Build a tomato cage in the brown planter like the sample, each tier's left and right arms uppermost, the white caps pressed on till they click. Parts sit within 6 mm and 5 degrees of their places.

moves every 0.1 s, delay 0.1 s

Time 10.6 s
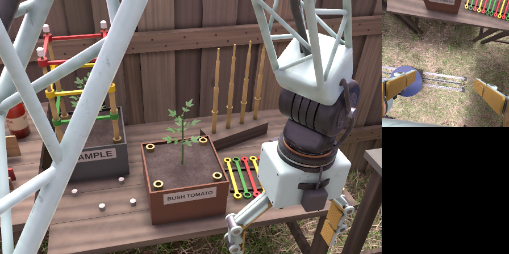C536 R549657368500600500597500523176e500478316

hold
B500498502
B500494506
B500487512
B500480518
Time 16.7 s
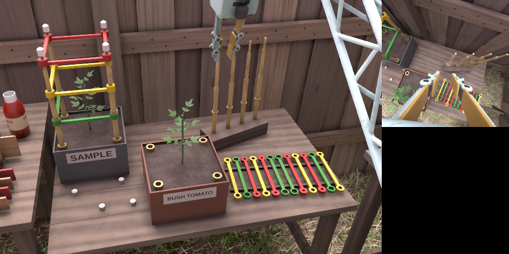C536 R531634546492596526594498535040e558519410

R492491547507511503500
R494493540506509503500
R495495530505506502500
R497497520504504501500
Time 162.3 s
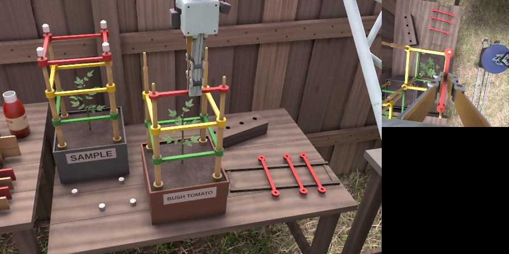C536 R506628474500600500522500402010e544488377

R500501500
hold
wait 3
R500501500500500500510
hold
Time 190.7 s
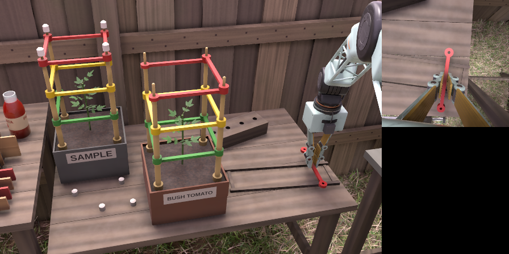C536 R618732525500600501599500512010e604572434

R468456495
R466457495
R466457494
R466456494
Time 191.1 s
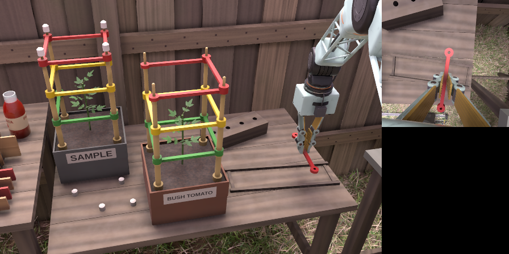C536 R603711523500600502599499512010e593552429

R466456494498499501500
R467456495
R467456494
R467456495
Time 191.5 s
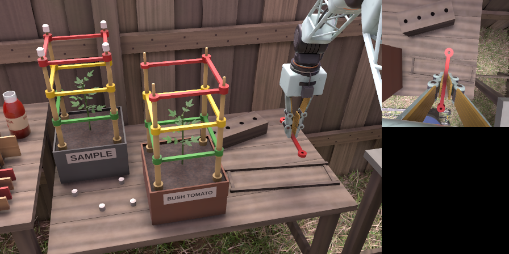C536 R591695522500600501599500513010e587541425

R467456495499499500500
R467456495
R467456495
R467456494
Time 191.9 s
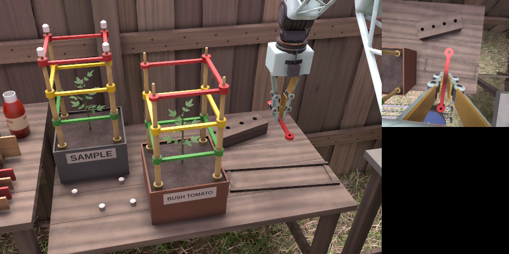C536 R577676520501600501599499514010e578529419

R467457495499499501500
R467457495
R467457494
R467457494
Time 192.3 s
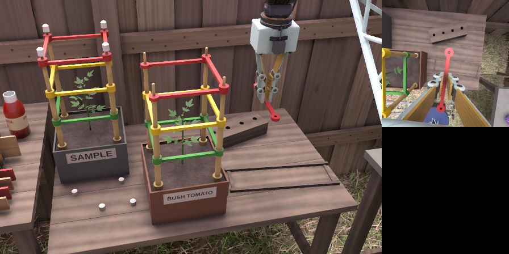C536 R562657518500600501599499515010e571520412

R467457495499499500500
R467457495
R467457494
R467457495
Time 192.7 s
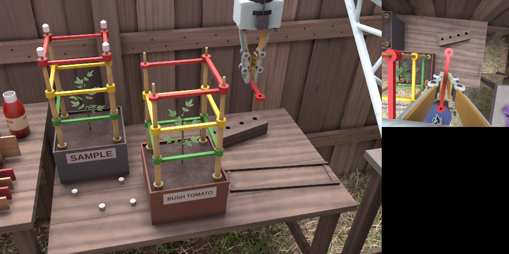C536 R548639516501600501599499516010e563513406

R467457494
R465459493499499501500
R463462493
R458468491
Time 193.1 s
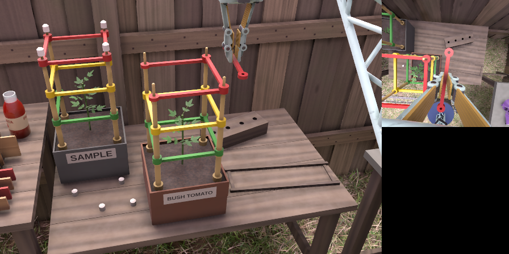C536 R534620514500600501599499516010e556508401

R454475489499499500500
R450485487499498500500
R448493487
R448501486500498501500
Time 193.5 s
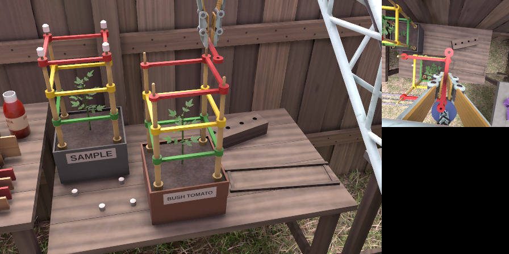C536 R511608510501600500598499518010e543508398

R447503485
R447505485500498501500
R449505485
R454504487500499501500
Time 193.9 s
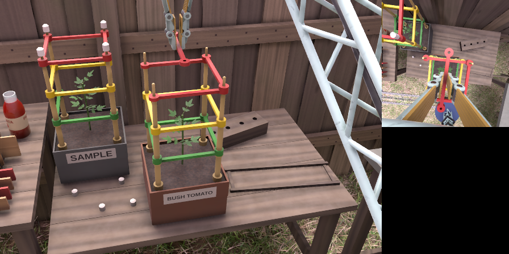C536 R491609506501600500598499520010e534510397

R461503489500499502500
R473503493500499502500
R484504495
R493503498
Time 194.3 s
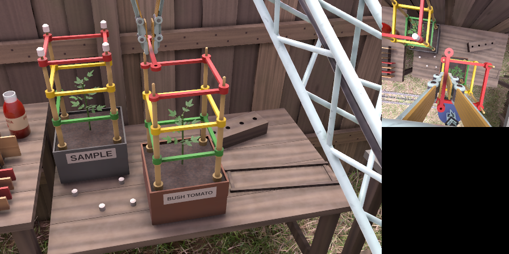C536 R474611501501600500598499522010e524514395

hold
R500500500
hold
R500500499
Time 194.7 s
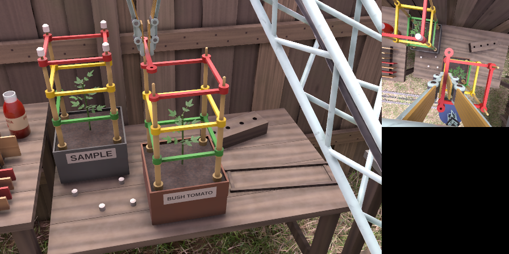C536 R473612501500600500598500522010e524514395

R502500494
R503501488500499500500
R503501485
R503503486
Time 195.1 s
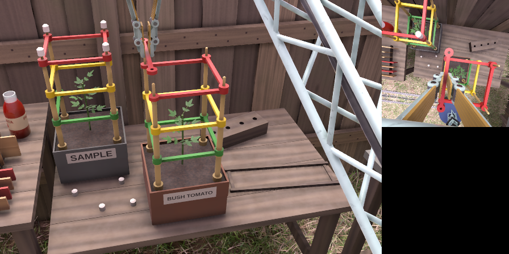C536 R473612499500600500598500522010e525511393

R502506490499500499500
R501508495
R501512498
R501515500
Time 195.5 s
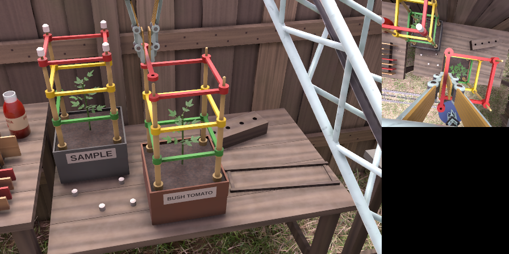C536 R474614494500600500597500522010e525507390

R500518501
R500521501
R500521500
R500516499
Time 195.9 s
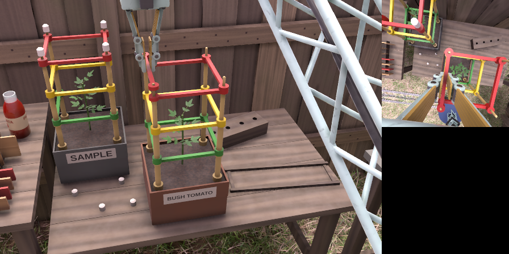C536 R474622494500600499597500522010e525510392

R500508500
R500502500
hold
hold
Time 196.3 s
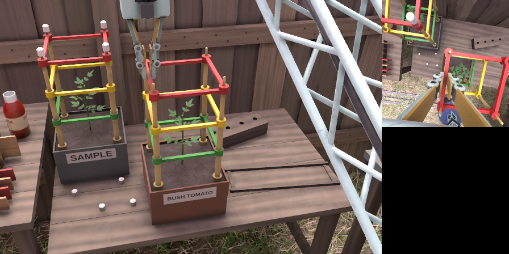C536 R474626494500600500597500522010e524510392

R500500500500500500510
hold
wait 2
R500498500
R500488500
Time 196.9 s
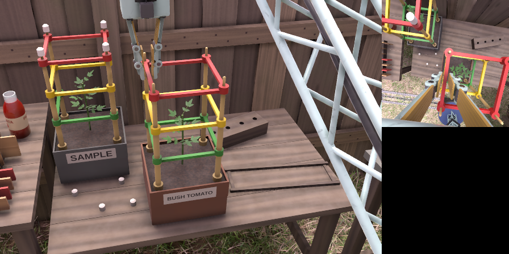C536 R474626494500600500597500522021e524510392

R499478499
R492475497500499500500
R482482495500497500500
R471497490499494499500
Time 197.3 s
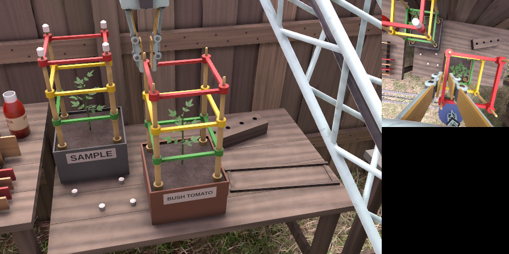C536 R473619494500600500597500523021e524509391

R463512487499492499500
R465530487499490499500
R473542490499490499500
R483549492499490499500
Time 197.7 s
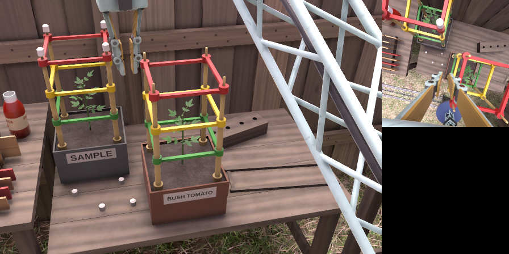C536 R459623490501600499594499533021e516514391

R488553494499490499500
R493553495500490500500
R495554496500490500500
R497553496500490500500
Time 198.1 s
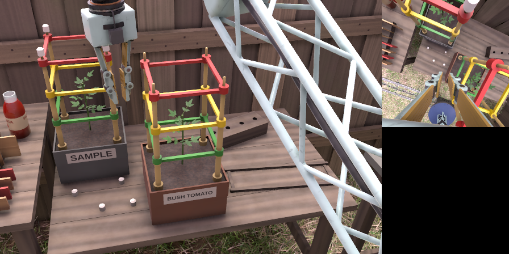C536 R453648487504600498587498549021e508525395

R498554496500490500513
R499553496500490500500
R499554496500490500500
R498555496500490499500
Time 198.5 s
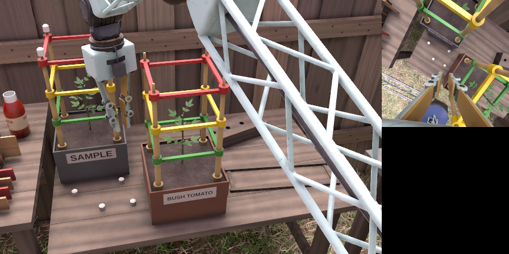C536 R452668485505600497580497560022e505533398

R498553496500490499500
R497553496500490499500
R498554497500490500500
R500554497500490500500
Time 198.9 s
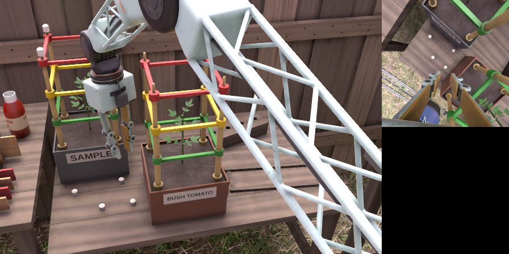C536 R451691484508600496570497571034e500546403

R502554498500490500500
R504554498500491500500
R506552499501491500500
R507546499501493500500
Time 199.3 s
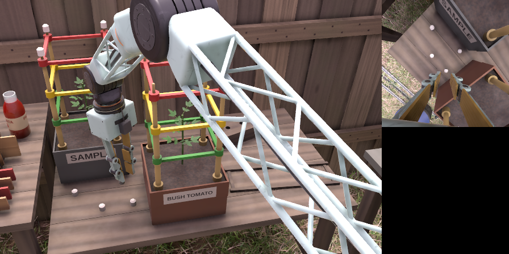C536 R452717483510599496557498582034e496563408

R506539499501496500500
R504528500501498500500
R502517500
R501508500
